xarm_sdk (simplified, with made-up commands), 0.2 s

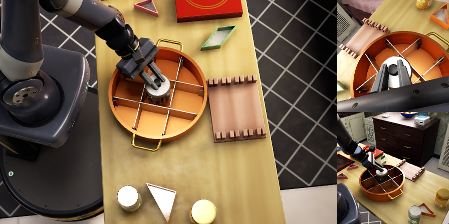R 386 128 910, 63 -28 -73, -40 -91 0, 20. Base. Camera 533 -312 2042, -8 30 -95, 97 24 0
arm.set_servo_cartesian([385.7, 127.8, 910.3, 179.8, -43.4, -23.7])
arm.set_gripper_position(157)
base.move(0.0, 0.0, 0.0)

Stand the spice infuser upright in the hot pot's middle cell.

arm.set_servo_cartesian([385.2, 127.6, 882.6, 179.8, -43.4, -23.7])
arm.set_gripper_position(0)
